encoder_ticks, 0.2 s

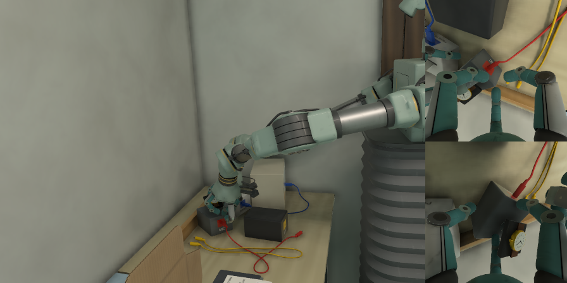R joints 62 7 -65 50 79 -73 11, 675 -16 73, 31 29 -90, 62 66 43, 83, tips 0 -49 147, 47 21 146, -43 24 146. L joints 83 18 -112 63 114 -52 0, 642 76 92, 22 -31 -93, -52 77 -37, 29, tips 0 23 133, 19 -12 133, -19 -11 133. Torso joints 432. Base. Camera 338 1173 625, 28 -93 -24, -96 -26 -8
2756,2130,1306,2620,2949,1216,2171,83,0,-49,147,47,21,146,-43,24,146,2992,2258,778,2766,3344,1461,2043,29,0,23,133,19,-12,133,-19,-11,133,432,0,0,2048

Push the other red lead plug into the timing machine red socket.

2763,2105,1315,2548,2961,1228,2140,68,0,-48,146,11,35,139,-43,26,148,2986,2252,783,2749,3353,1455,2031,29,0,23,133,19,-12,132,-19,-11,133,431,0,0,2048
